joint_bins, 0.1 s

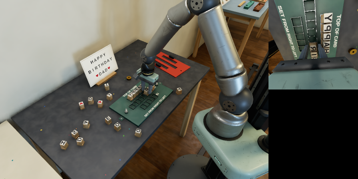R joints 64 29 3 123 -3 29 -89, 241 -370 36, 0 1 -100, 50 -87 -1, 34. Torso joints 486. Base. Camera 594 367 786, -26 -69 -68, -93 36 0

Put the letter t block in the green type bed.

127 125 128 125 129 134 130 79 128 128 128 128
